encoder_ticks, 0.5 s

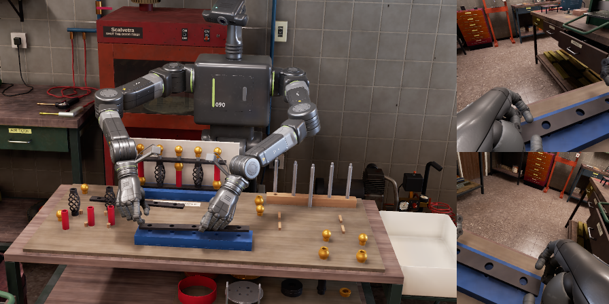R joints 83 37 -95 63 88 -35 34, 674 -208 954, 3 37 -93, 100 0 3, 24, tips 16 20 106, 16 74 107, 6 43 74, -10 40 66, -21 39 60. L joints 84 9 -105 51 82 -26 61, 676 -46 940, 1 -53 -85, -100 2 -3, 11, tips 18 -29 108, 17 -64 109, 7 -45 63, -10 -43 56, -22 -42 51. Torso joints 342. Base. Camera 2189 118 1755, -93 -6 -35, -7 100 3
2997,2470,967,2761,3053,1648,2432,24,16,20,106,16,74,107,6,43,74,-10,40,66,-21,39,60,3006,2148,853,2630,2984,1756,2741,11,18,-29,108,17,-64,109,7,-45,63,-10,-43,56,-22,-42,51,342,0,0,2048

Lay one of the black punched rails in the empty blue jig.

2966,2458,952,2739,3060,1697,2418,24,16,20,106,16,74,107,6,43,75,-10,41,66,-21,39,60,2985,2149,858,2624,2982,1775,2728,0,20,-54,91,23,-39,91,6,-45,63,-10,-43,56,-21,-41,52,343,0,0,2048
